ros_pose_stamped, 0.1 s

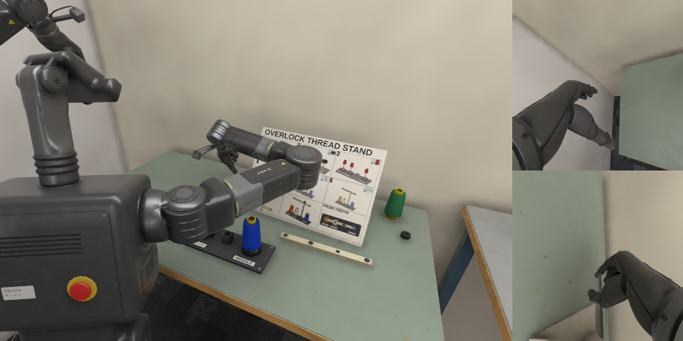R 561 -324 828, 5 -43 -90, 95 30 -9, 16, tips 15 25 124, 15 68 125, 6 43 74, -10 40 66, -22 39 59. L 517 134 1180, 0 0 -100, -100 0 0, 96, tips 15 12 123, 21 -106 124, 4 -106 125, -13 -107 122, -28 -104 102. Base. Camera -381 -319 1333, 88 -9 -47, -9 -100 1
right_pose: {position: {x: 0.5611, y: -0.3244, z: 0.8285}, orientation: {x: 0.567, y: 0.794, z: -0.164, w: 0.148}}
right_gripper: {position: 0.0155}
right_thumb: {thumb_x: 0.0150, thumb_y: 0.0250, thumb_z: 0.1240}
right_index: {index_x: 0.0153, index_y: 0.0677, index_z: 0.1249}
right_middle: {middle_x: 0.0064, middle_y: 0.0433, middle_z: 0.0743}
right_ring: {ring_x: -0.0097, ring_y: 0.0401, ring_z: 0.0663}
right_little: {little_x: -0.0215, little_y: 0.0386, little_z: 0.0595}
left_pose: {position: {x: 0.5172, y: 0.1338, z: 1.1800}, orientation: {x: 0.707, y: -0.707, z: -0.001, w: 0.000}}
left_gripper: {position: 0.0960}
left_thumb: {thumb_x: 0.0151, thumb_y: 0.0120, thumb_z: 0.1231}
left_index: {index_x: 0.0211, index_y: -0.1057, index_z: 0.1242}
left_middle: {middle_x: 0.0040, middle_y: -0.1062, middle_z: 0.1253}
left_ring: {ring_x: -0.0125, ring_y: -0.1069, ring_z: 0.1215}
left_little: {little_x: -0.0281, little_y: -0.1044, little_z: 0.1022}
base: {forward: 0.0000, left: 0.0000, turn_left: 0.000}

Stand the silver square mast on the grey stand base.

right_pose: {position: {x: 0.6073, y: -0.3605, z: 0.8168}, orientation: {x: 0.625, y: 0.738, z: -0.189, w: 0.169}}
right_gripper: {position: 0.0170}
right_thumb: {thumb_x: 0.0150, thumb_y: 0.0238, thumb_z: 0.1242}
right_index: {index_x: 0.0150, index_y: 0.0684, index_z: 0.1251}
right_middle: {middle_x: 0.0063, middle_y: 0.0434, middle_z: 0.0746}
right_ring: {ring_x: -0.0098, ring_y: 0.0403, ring_z: 0.0657}
right_little: {little_x: -0.0208, little_y: 0.0392, little_z: 0.0595}
left_pose: {position: {x: 0.5172, y: 0.1338, z: 1.1798}, orientation: {x: 0.707, y: -0.707, z: -0.001, w: 0.001}}
base: {forward: -0.0001, left: 0.0000, turn_left: 0.000}
